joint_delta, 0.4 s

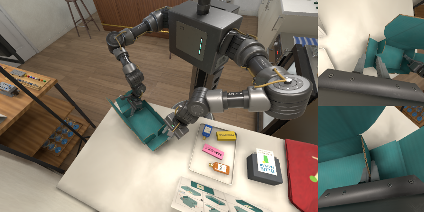R joints 89 8 -117 94 -63 -30 0, 577 -83 28, 46 -3 -89, -6 -100 0, 2. L joints 111 47 -121 115 -47 -5 -25, 553 256 174, 35 -28 -89, -5 -96 28, 30. Torso joints 752. Base. Camera 754 509 852, -34 -49 -80, -75 65 -8

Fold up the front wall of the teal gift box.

R485499492491514496489498 L460279475506424321677500 B500500500
